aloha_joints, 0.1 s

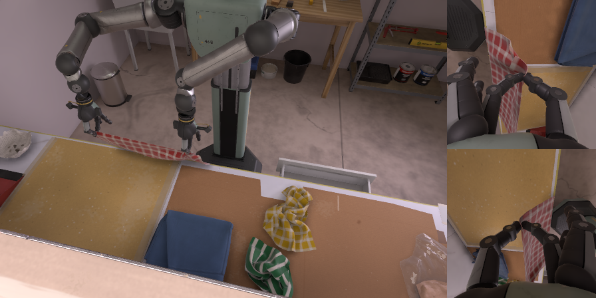R joints 60 75 -59 99 -83 -11 -69, 507 -478 1068, 18 -1 -98, -98 0 -18, 0, tips 0 -8 145, 23 77 145, 0 7 148, -23 84 143. L joints 113 -5 -124 96 -54 9 11, 508 -60 1070, 18 0 -98, 98 0 18, 0, tips 0 11 143, 23 -78 145, 0 -1 146, -23 -78 145. Torso joints 893. Base. Camera 1156 227 1979, -59 -13 -79, -22 98 1
[1.979, -0.095, -2.168, 1.682, -0.936, 0.155, 0.194, 0.00, 0.000, 0.011, 0.143, 0.023, -0.078, 0.145, 0.000, -0.001, 0.146, -0.023, -0.078, 0.145, 1.048, 1.304, -1.026, 1.726, -1.457, -0.200, -1.208, 0.00, 0.000, -0.008, 0.145, 0.023, 0.077, 0.145, 0.000, 0.007, 0.148, -0.023, 0.084, 0.143, 0.893, 0.000, 0.000, 0.000]

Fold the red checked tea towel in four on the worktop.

[1.956, -0.109, -2.204, 1.570, -0.917, 0.211, 0.114, 0.00, 0.000, -0.009, 0.132, 0.023, -0.079, 0.145, 0.000, 0.030, 0.123, -0.023, -0.078, 0.145, 1.173, 1.223, -1.154, 1.594, -1.458, -0.199, -1.248, 0.00, 0.000, 0.017, 0.131, 0.023, 0.077, 0.145, 0.000, -0.031, 0.122, -0.023, 0.089, 0.140, 0.894, 0.000, 0.000, 0.000]
